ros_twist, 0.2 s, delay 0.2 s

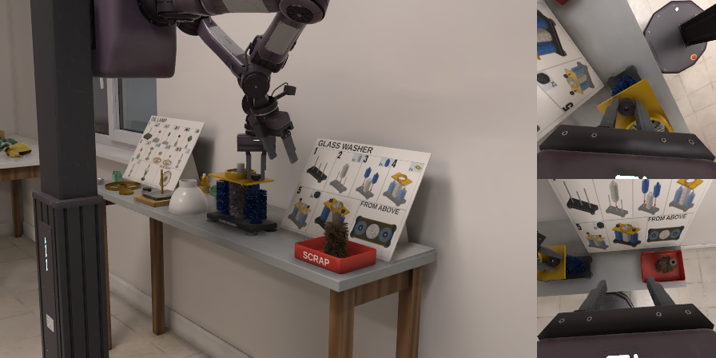R 366 -231 996, 43 0 -90, 1 -100 0, 71. L 444 -23 907, -1 0 -100, -81 59 0, 28. Base. Camera -641 -1403 1221, 62 76 -18, 77 -63 1

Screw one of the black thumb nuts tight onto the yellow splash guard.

right_twist: {linear: {x: 0.000, y: 0.000, z: 0.000}, angular: {x: 0.00, y: 0.00, z: 0.00}}
right_gripper: {position: 0.071}
left_twist: {linear: {x: 0.000, y: 0.000, z: 0.000}, angular: {x: 0.00, y: 0.00, z: 0.00}}
left_gripper: {position: 0.038}
cmd_vel: {linear: {x: 0.000, y: 0.000}, angular: {z: 0.00}}
